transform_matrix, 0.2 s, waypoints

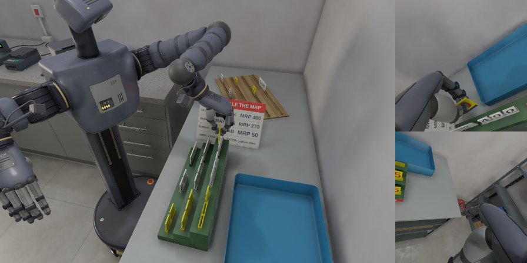R 370 -359 1155, 0 0 -100, 98 -17 0, 96, tips 15 -12 123, 21 106 124, 4 106 125, -13 107 122, -28 104 102. L 548 123 1149, 4 3 -100, -82 -57 -5, 0, tips 15 -40 124, 23 -54 125, 7 -54 125, -11 -43 56, -22 -42 51. Base. Camera 884 -344 1641, -51 55 -66, 74 67 -1
right matrix: 0.175 0.985 0.002 0.370 0.985 -0.175 -0.002 -0.359 -0.002 0.003 -1.000 1.155; gripper: 0.096; thumb: 0.015 -0.012 0.123; index: 0.021 0.106 0.124; middle: 0.004 0.106 0.125; ring: -0.013 0.107 0.122; little: -0.028 0.104 0.102
left matrix: 0.572 -0.819 0.040 0.548 -0.820 -0.571 0.031 0.123 -0.003 -0.051 -0.999 1.149; gripper: 0.000; thumb: 0.015 -0.040 0.124; index: 0.023 -0.054 0.125; middle: 0.007 -0.054 0.125; ring: -0.011 -0.043 0.056; little: -0.022 -0.042 0.051
base: 0.000 0.000 0.000

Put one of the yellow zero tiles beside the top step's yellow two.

right matrix: 0.175 0.985 0.002 0.369 0.985 -0.175 -0.001 -0.360 -0.001 0.002 -1.000 1.155
left matrix: 0.550 -0.834 0.041 0.572 -0.835 -0.549 0.025 0.072 0.002 -0.047 -0.999 1.146; thumb: 0.016 -0.054 0.119; index: 0.022 -0.048 0.123; middle: 0.006 -0.047 0.122; little: -0.021 -0.041 0.052
